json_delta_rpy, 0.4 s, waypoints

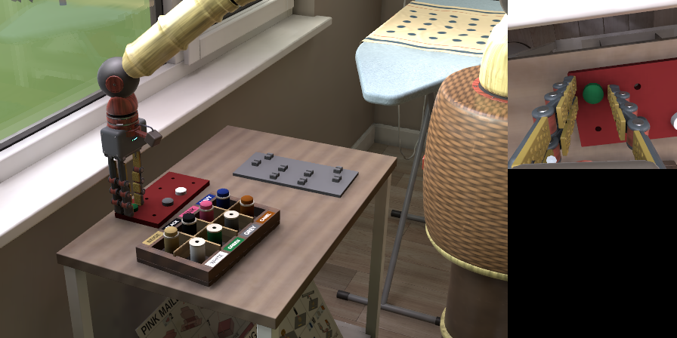R 758 310 775, -1 -1 -100, -10 -99 1, 37. Camera -85 1468 1541, 39 -81 -44, -90 -43 -1

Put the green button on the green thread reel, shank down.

{"arm": {"position": {"x": -1.3, "y": -0.3, "z": -2.7}, "grip": 0.12}}
